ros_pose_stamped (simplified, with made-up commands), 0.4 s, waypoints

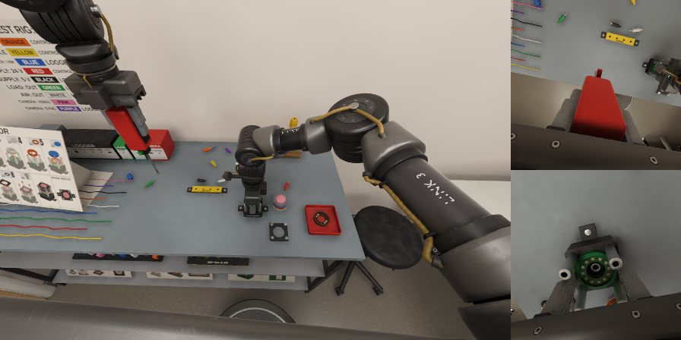R 492 42 904, 0 0 -100, 100 5 0, 55. L 460 311 1246, -1 0 -100, 4 -100 0, 42. Base. Camera 127 6 1521, 64 5 -76, 7 -100 0
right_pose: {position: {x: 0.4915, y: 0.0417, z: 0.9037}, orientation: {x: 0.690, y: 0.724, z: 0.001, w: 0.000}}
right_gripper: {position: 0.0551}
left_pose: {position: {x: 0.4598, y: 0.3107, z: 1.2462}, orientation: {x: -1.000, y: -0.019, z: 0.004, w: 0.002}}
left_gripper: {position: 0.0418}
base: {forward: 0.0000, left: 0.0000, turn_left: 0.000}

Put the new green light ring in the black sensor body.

right_pose: {position: {x: 0.4916, y: 0.0417, z: 0.9035}, orientation: {x: 0.690, y: 0.724, z: 0.000, w: 0.000}}
right_gripper: {position: 0.0661}
left_pose: {position: {x: 0.4598, y: 0.3104, z: 1.2472}, orientation: {x: -1.000, y: -0.019, z: 0.004, w: 0.003}}
left_gripper: {position: 0.0320}
